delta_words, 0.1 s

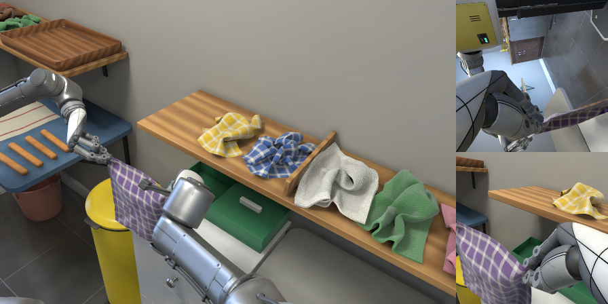R -97 625 628, -40 88 27, 33 -14 93, 0, tips 18 46 135, 28 55 136, 8 51 135, -11 47 60. L -294 623 774, 84 50 -19, 22 0 98, 0, tips 18 -45 135, 26 -56 136, 7 -51 135, -11 -46 60. Base. Camera 1637, 4 60 80, 100 -7 0

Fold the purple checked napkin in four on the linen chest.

R left 6 down 18 away 1 tipaway 1 cw 1 tipright 1 open 1t503522490i494487494m497489494r500500500 L left 6 down 15 away 2 tipaway 0 open 1t503476490i497512495m498510495r500500500 B500500500
